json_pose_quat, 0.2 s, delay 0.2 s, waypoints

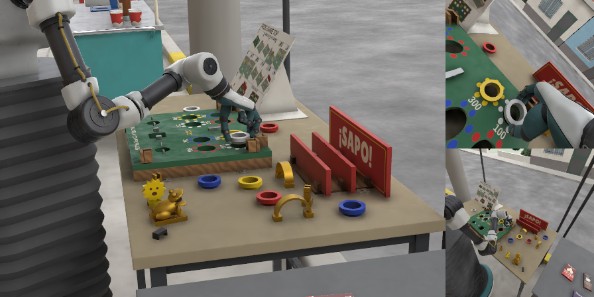R 430 -366 77, 1 0 -100, 97 -25 1, 50, tips 15 15 125, 24 80 125, 6 79 125, -10 43 56, -22 42 51. Base. Camera -687 -1654 600, 60 73 -31, 76 -64 -4
{"arm": {"position": [0.430, -0.366, 0.077], "rotation": [0.004, 0.791, 0.612, 0.001], "gripper": 0.050, "thumb": [0.015, 0.015, 0.125], "index": [0.024, 0.080, 0.125], "middle": [0.006, 0.079, 0.125], "ring": [-0.010, 0.043, 0.056], "little": [-0.022, 0.042, 0.051]}, "base": [0.000, 0.000, 0.000]}

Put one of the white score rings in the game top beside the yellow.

{"arm": {"position": [0.430, -0.366, 0.071], "rotation": [0.000, 0.792, 0.611, -0.001], "gripper": 0.035, "thumb": [0.016, 0.030, 0.123], "index": [0.024, 0.072, 0.125], "middle": [0.006, 0.072, 0.124], "ring": [-0.011, 0.043, 0.056]}}
